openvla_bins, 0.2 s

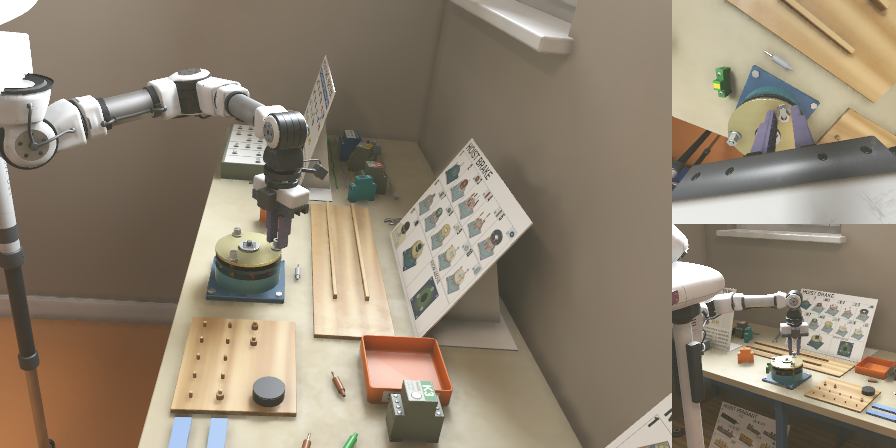R -115 29 1201, -11 88 45, 72 38 -58, 21. Base. Camera 684, 11 -89 -45

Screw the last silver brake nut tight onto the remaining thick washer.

128 128 128 137 53 90 49 128 128 128
